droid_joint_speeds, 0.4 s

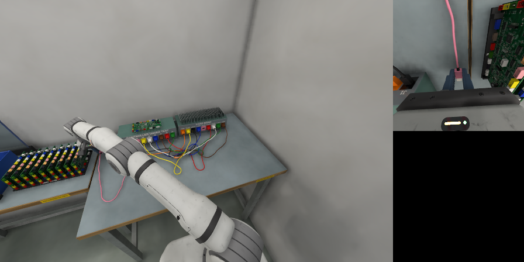R joints -40 67 35 -11 67 44, 694 484 42, 26 0 -97, 1 100 0, 17. Torso joints 402. Base. Camera 5 125 644, 74 -23 -64, -29 -96 0

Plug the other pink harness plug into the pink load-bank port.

[0.26, -0.50, 0.76, 0.30, 0.02, -0.34, 1.00, 0.000, 0.000, 0.000, 0.000]
